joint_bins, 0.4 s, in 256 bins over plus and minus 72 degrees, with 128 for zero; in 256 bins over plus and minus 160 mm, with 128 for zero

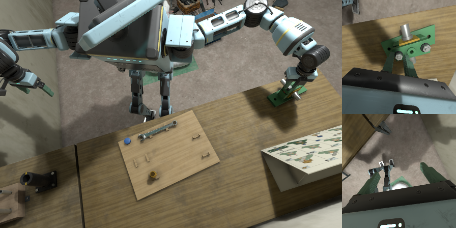R joints 139 77 -80 127 112 -111 54, 353 -356 248, 1 0 -100, 0 -100 0, 110. L joints 102 125 -84 82 101 -84 141, 110 774 111, 0 0 -100, -8 100 0, 26. Torso joints 384. Base. Camera 705 358 973, -40 -14 -91, -16 98 -8

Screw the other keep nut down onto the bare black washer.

128 128 128 128 128 128 128 255 128 128 128 128 128 128 128 24 128 128 128 128
